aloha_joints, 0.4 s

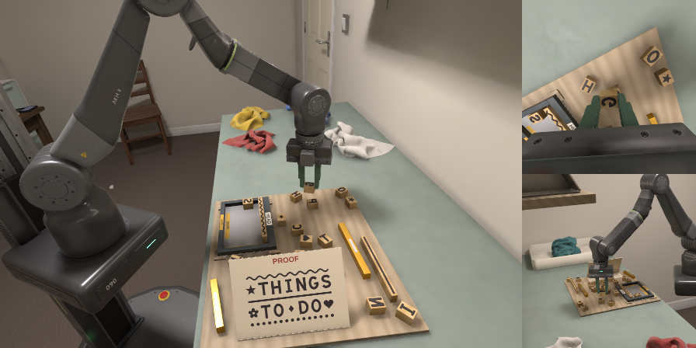R joints -42 49 76 0 55 -53, 516 329 83, 0 0 -100, 99 10 0, 27. Torso joints 432. Base. Camera 681 -294 519, -38 76 -53, 92 39 -9
[-0.741, 0.848, 1.331, -0.002, 0.960, -0.931, 0.25, 0.432, 0.000, 0.000, 0.000]

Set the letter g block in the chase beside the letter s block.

[-0.759, 0.774, 1.485, -0.003, 0.882, -0.157, 0.22, 0.432, 0.000, 0.000, 0.000]
